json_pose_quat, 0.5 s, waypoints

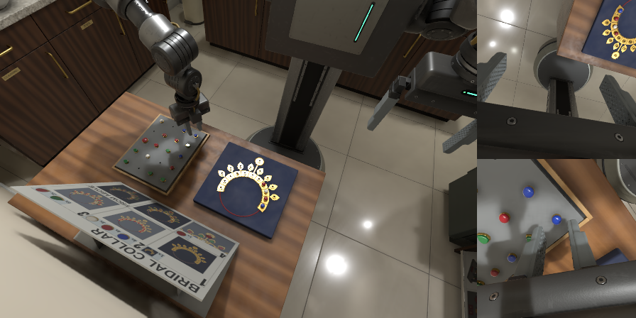R 420 -310 62, 0 0 -100, -83 56 0, 27. L 500 179 383, 0 0 -100, 0 -100 0, 110. Base. Camera 826 -6 679, -49 -17 -85, -37 93 3
{"right": {"position": [0.420, -0.310, 0.062], "rotation": [0.001, -0.469, 0.883, 0.001], "gripper": 0.027}, "left": {"position": [0.500, 0.179, 0.383], "rotation": [0.000, -1.000, 0.000, 0.000], "gripper": 0.110}, "base": [0.000, 0.000, 0.000]}

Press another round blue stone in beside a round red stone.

{"right": {"position": [0.419, -0.310, 0.049], "rotation": [0.000, -0.468, 0.884, 0.000]}, "left": {"position": [0.500, 0.180, 0.382], "rotation": [0.000, -1.000, 0.000, 0.001]}}
